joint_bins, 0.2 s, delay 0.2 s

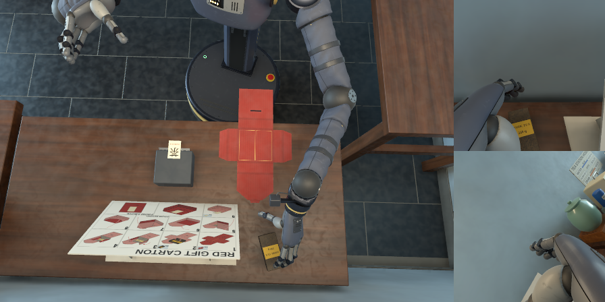R joints 76 39 -33 135 22 -95 135, 514 -150 482, 77 64 0, 64 -77 8, 96, tips 15 -12 123, 21 106 124, 4 106 125, -13 107 122, -28 104 102. L joints 61 41 -39 66 46 -58 60, 763 358 119, 36 -43 -83, -81 -59 -4, 96, tips 15 27 114, 21 -121 115, 4 -121 116, -13 -122 112, -28 -115 94. Torso joints 596. Camera 777 234 1075, -23 -8 -97, -33 94 0

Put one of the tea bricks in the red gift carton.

128 128 128 128 128 128 128 255 128 128 128 128 128 128 128 128 128 128 128 128 128 128 128 139 116 126 94 133 132 104 255 128 128 128 128 128 128 128 128 128 128 128 128 128 128 128 128
